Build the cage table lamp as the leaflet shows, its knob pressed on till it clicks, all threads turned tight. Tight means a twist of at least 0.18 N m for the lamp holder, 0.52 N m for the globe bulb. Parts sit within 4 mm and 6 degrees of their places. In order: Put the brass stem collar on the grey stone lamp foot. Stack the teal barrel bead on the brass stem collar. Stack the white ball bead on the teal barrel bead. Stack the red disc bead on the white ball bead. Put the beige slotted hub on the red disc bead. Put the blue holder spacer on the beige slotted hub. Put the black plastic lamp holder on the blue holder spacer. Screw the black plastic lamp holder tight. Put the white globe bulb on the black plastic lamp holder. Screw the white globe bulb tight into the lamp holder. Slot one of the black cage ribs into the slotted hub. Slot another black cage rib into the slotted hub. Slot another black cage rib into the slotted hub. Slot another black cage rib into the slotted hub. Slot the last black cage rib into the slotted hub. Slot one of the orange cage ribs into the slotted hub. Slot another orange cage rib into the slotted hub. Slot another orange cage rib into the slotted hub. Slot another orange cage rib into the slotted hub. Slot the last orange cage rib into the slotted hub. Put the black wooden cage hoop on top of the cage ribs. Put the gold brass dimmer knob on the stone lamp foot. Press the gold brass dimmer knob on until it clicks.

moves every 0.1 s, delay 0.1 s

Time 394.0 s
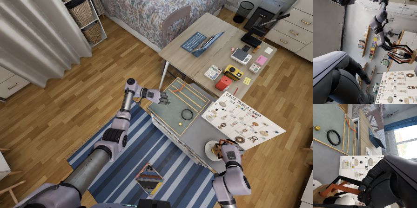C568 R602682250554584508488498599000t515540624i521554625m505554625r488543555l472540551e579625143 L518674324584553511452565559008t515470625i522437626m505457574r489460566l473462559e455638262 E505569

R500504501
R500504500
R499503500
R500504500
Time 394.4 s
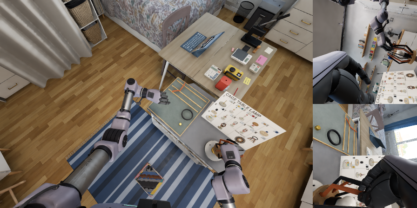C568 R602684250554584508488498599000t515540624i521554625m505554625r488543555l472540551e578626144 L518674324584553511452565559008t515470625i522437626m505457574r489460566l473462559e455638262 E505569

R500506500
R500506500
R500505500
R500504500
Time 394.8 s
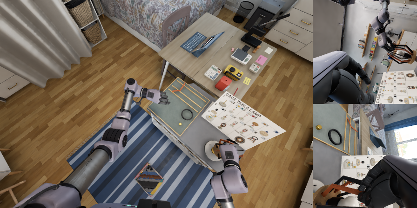C568 R601686250554584508488498599000t515540624i521554625m505554625r488543555l472540551e576627144 L518674324584553511452565559008t515470625i522437626m505457574r489460566l473462559e455638262 E505569

hold
hold
Rt503518493i499490496m500492496 L490506497498498501500t500498500i500502500
Rt501504499i500498499m500498499 L480512494497496501500
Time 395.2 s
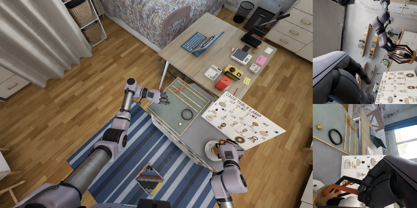C568 R602686250554584508488498599000t515540624i521554625m505554625r488543555l472540551e576628144 L517674324584553511452565559008t515470625i522437626m505457574r489460566l473462559e455638262 E505569

Rt500499500i500501500m500501500 L469519490495494502500
L464522488494493503500
Ri500501500m500501500 L460525487494492504500
Rt500500499m500501500 L458526486494492504500
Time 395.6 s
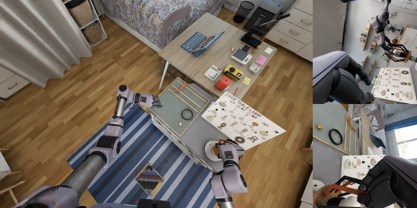C568 R602687250554584508488498599003t515538624i521556625m505555625r488543555l472540551e576628144 L504683320581557514444567549006t515468625i522439626m505457574r489460566l473462559e447643255 E505569

Rt500497500i500504500m500504500 L458526486493491503500
R499499500t500496500i500504500 L458526485493490503500
R496498500i500503500r500500501 L458526485494490504500
R491496500r500499502l500499501 L458525485494490505500
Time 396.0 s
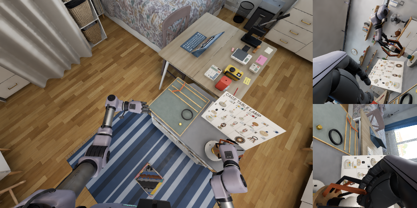C568 R601686250554584508488498599009t515535624i522560625m505559625r488543555l472540551e576628144 L485695314575563519435568534006t515468625i522439626m505457574r489460566l473462559e433648244 E505569

R487490500m500501500r500498505l500499504 L457525486494490505500
R485484499r500498506l501498505 L457526485495489505500
R483479500r500498506l501498506 L457527484495488505500
R482475504501500502500r500499505l500499504 L457526484494488505500
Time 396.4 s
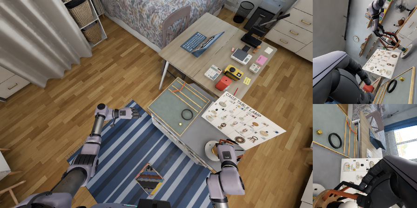C568 R596681250554584508488498599011t515534624i522560625m505560625r489541561l473538555e567630143 L466706308567570525426565517006t515468625i522439626m505457574r489460566l473462559e421649235 E505569

R484477519506501509500l500500503 L457525485495488506500
R488481536509502516500r500500502l500500502 L460525486496487506500
R491484546508501519500 L465523487496488505500
R492486549505499519500r500500501 L468520488496490505500
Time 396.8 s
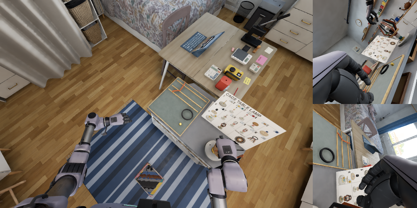C568 R589673260540590515491488599011t515534624i522560625m505560625r489540565l473538559e560635148 L448717301556577530419559498006t515468625i522439626m505457574r489460566l473462559e411647226 E505569

R492487547502497519500 L474515491497492505500
R493488540500496517500 L483510494499494503500
R495490530499497513500 L492505497
R496492521499498509500
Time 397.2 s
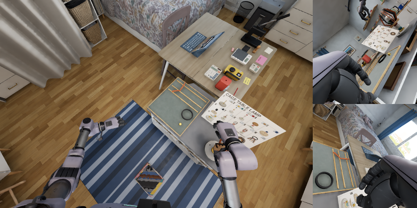C568 R585668279515597518491483598011t515534624i522560625m505560625r489540566l473538559e577643166 L438723298548581533417555487006t515468625i522439626m505457574r489460566l473462559e406646222 E505569

R497496511500499505500
hold
hold
R500500500
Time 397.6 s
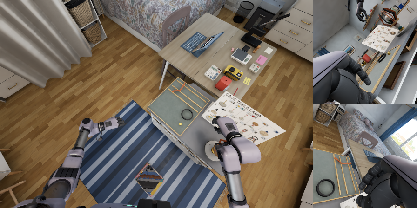C568 R583666283508598518491483598011t515534624i522560625m505560625r489540566l473538559e582644173 L438723298548581533417554487006t515468625i522439626m505457574r489460566l473462559e405646221 E505569

L500500500
hold
B502499496
B506498486
B512495472
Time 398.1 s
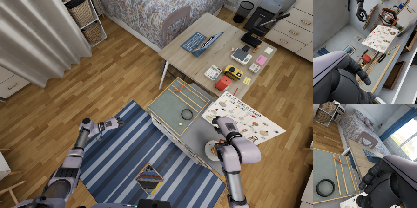C568 R584666283508598518491483598011t515534624i522560625m505560625r489540566l473538559e582644173 L438723298548581533417554488006t515468625i522439626m505457574r489460566l473462559e406646222 E505569

B519492457
B523488445
B525485437
B527483431
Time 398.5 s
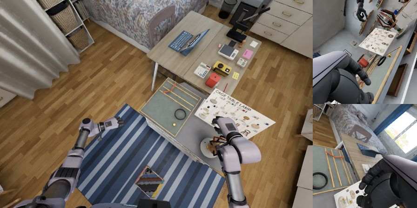C570 R583666277509598518494483598011t515534624i522560625m505560625r489540566l473538559e579644167 L438723296549581532417555490006t515468625i522439626m505457574r489460566l473462559e403646221 E505569

B529484427
B531486427
R500500500 B530487431
B526489439
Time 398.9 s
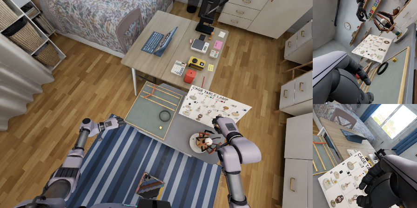C569 R586664283508598518493483598011t515534624i522560625m505560625r489540566l473538559e583642172 L440721301549581533417555489006t515468625i522439626m505457574r489460566l473462559e406644225 E505569

B522490448
B517493459
B511495474
B505498488
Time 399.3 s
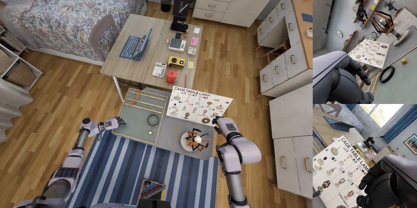C569 R586664280508598518492483598011t515534624i522560625m505560625r489540566l473538559e584642169 L440721296549581533417555488006t515468625i522439626m505457574r489460566l473462559e407644220 E505569

B503500491
B507502482
B514502468
L501499503500500500500 B521502453
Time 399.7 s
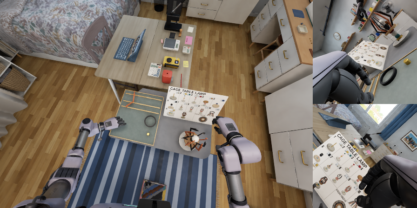C568 R583665281508598518492483598011t515534624i522560625m505560625r489540566l473538559e581642171 L437722297548581533417554488006t515468625i522439626m505457574r489460566l473462559e404644221 E505569

B525500442
B529499433
B531499428
B531501427
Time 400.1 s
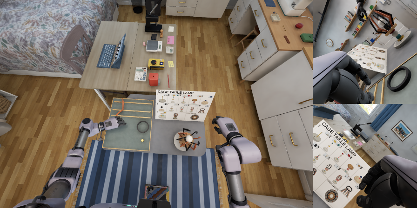C569 R584661280509598517494483598011t515534624i522560625m505560625r489540566l473538559e580639169 L439718300549581532417554490006t515468625i522439626m505457574r489460566l473462559e404641224 E505569

B530503428
B529503431
B527502437
B523502447
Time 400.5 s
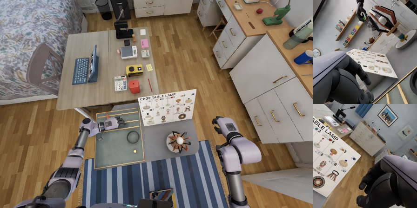C569 R586665284508598518494483598011t515534624i522560625m505560625r489540566l473538559e583643173 L441722303549581532417554490006t515468625i522439626m505457574r489460566l473462559e407645227 E505569

B517502460
B511502473
B505501487
hold
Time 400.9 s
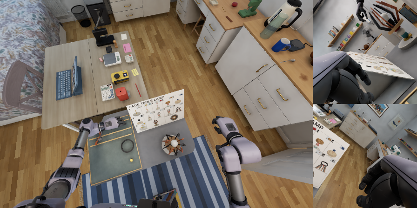C568 R581664283508598518492483598011t515534624i522560625m505560625r489540566l473538559e580641172 L436721299548581533417554488006t515468625i522439626m505457574r489460566l473462559e403644223 E505569

hold
hold
hold
L490501497498498502500
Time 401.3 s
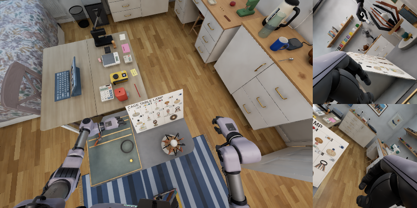C568 R581664283508598518491483598011t515534624i522560625m505560625r489540566l473538559e580642173 L435721298548581533417554488006t515468625i522439626m505457574r489460566l473462559e403644222 E505569

L479503492496495504500
L468504487495492506500
L462505485494490507500
L457506484494489508500
